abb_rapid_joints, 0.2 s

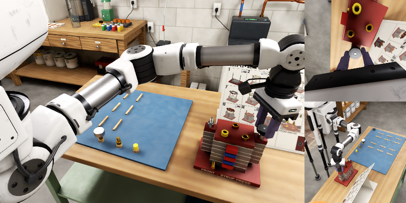R joints 9 97 82 79 85 99 151, 631 -444 175, 0 0 -100, 87 50 0, 36. Torso joints 653. Base. Camera 130 -317 567, 76 32 -57, 37 -93 -3
MoveAbsJ [8.8,96.7,82.2,79.2,85.1,98.6,151.2], vmax, fine, tool0;
g_MoveTo 36.3;
Set_torso [653.0];
Set_base [0.0,0.0,0.0];

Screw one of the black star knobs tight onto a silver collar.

MoveAbsJ [8.7,96.5,82.2,79.5,85.3,99.0,163.7], vmax, fine, tool0;
g_MoveTo 23.9;
Set_base [-0.1,0.0,0.0];
